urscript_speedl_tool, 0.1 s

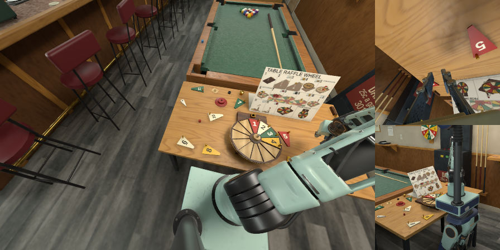R 752 628 308, 51 84 21, -78 35 52, 26. Base. Camera 750, 0 86 52, 100 0 0

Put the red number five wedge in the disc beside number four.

speedl(in_tool([-0.057, 0.003, 0.047, -0.24, -0.25, -0.51]), a=5)
rq_move(207)
set_base([0.000, 0.000, 0.00])
